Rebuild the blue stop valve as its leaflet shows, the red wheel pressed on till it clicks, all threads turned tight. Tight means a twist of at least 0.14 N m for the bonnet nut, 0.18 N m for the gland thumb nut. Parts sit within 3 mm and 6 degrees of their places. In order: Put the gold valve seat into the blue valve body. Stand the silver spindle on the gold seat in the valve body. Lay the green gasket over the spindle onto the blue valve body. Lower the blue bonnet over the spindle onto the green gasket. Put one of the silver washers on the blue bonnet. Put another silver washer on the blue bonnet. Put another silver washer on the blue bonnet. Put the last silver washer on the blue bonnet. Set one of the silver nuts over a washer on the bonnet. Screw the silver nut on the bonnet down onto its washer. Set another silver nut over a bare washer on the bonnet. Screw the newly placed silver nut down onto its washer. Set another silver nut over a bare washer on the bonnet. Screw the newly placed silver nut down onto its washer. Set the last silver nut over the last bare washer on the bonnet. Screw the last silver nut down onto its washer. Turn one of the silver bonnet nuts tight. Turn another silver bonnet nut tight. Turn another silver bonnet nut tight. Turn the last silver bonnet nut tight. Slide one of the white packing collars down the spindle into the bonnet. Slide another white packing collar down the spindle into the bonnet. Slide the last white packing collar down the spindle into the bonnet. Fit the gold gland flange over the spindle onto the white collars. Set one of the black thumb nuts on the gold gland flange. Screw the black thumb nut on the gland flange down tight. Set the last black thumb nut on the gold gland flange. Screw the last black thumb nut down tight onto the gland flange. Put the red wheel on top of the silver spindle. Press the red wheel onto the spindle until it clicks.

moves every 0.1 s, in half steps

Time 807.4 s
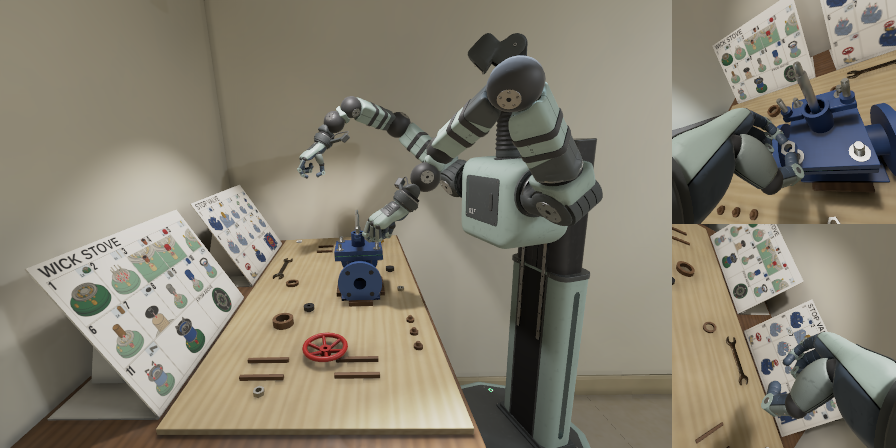C514 R477526530500600500408500460016t514520591i514559592m505537562r492534555e558487572 L520562458484594531590501544006t515475590i515450592m505463553r492464547e579479409

L503510497
L503512499
L503514499
hold
hold
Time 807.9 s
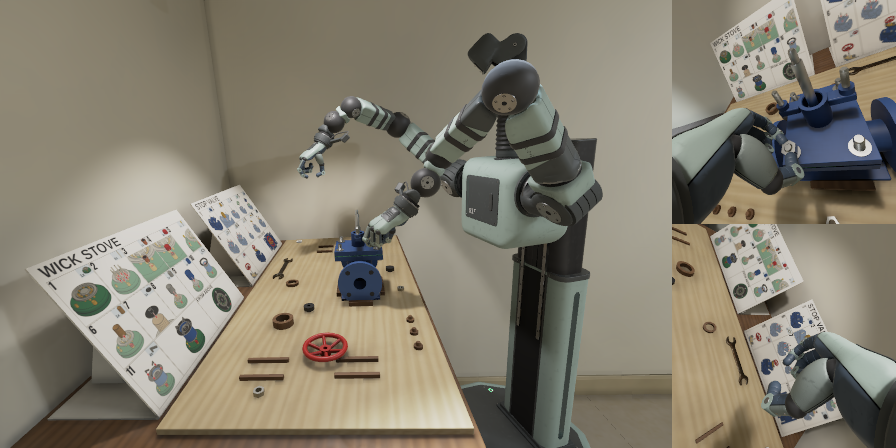C514 R477526530500600500408500460016t514520591i514559592m505537562r492534555e558487572 L520565458484594531590501544006t515475590i515450592m505463553r492464547e578480409

hold
L503500499t500498499i501503498
Lt500501500i500501500
Li500499500
L502500501500502500500t500501500
L502500501501502498500t500501500i500499500
L502500501t500502500i500499500
L502498501501500498500t499505500i499496499
